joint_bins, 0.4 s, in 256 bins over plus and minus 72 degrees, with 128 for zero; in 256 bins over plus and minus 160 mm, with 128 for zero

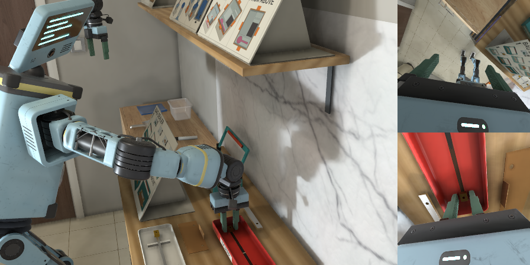R joints 115 87 -114 83 -87 68 -69, 383 -636 20, 0 0 -100, -90 43 0, 26. L joints 148 34 -85 87 -61 115 -120, 451 192 455, 0 0 -100, 0 -100 0, 110. Torso joints 438. Base. Camera -401 -1426 799, 60 70 -38, 74 -67 -5

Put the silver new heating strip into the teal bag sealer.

130 130 130 130 127 132 128 66 128 128 128 128 128 128 128 255 128 128 128 128
